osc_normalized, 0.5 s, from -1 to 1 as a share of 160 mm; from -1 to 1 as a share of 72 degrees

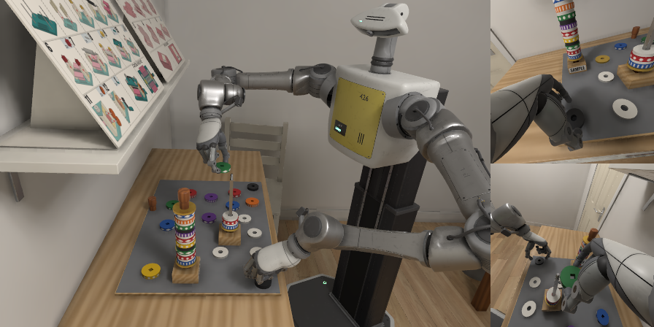R 571 -17 1122, -28 20 -94, 67 74 -3, 30, tips 14 19 123, 17 81 124, 7 48 68, -11 47 60. L 531 211 902, -8 -34 -94, -99 13 4, 39, tips 13 -13 128, 16 -89 129, 7 -47 80, -11 -44 71. Base. Camera 882 816 1569, -38 -82 -44, -92 40 5

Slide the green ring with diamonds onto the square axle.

[-0.128, 0.123, -0.023, 0.006, 0.006, 0.000, 0.72, 0.000, 0.000, -0.006, 0.000, 0.000, 0.000, 0.000, 0.000, 0.000, 0.000, 0.000, 0.000, 0.000, 0.000, 0.000, 0.000, 0.000, 0.000, 0.24, 0.000, 0.000, 0.000, 0.000, 0.000, 0.000, 0.000, 0.000, 0.000, 0.000, 0.000, 0.000, 0.000, 0.000, 0.000]
